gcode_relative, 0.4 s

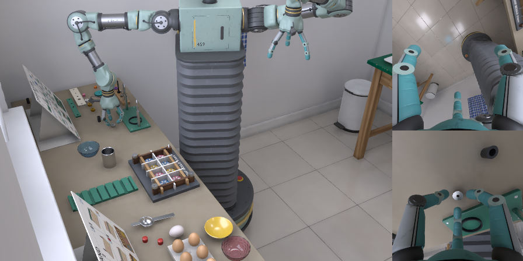R 102 -489 38, 0 0 -100, -82 57 0, 40, tips 0 -28 147, 24 14 146, -24 14 146. L 358 288 506, 0 0 -100, 34 -94 0, 142, tips 0 82 147, 71 -41 147, -71 -41 147. Base. Camera 1908 -127 1200, -83 3 -56, 4 100 -1

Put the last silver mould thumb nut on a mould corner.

T1 G91 G1 X0.3 Y0.2 Z-1.1 A0.0 B0.0 C0.0 S40.0
T2 G91 G1 X-0.3 Y0.4 Z0.0
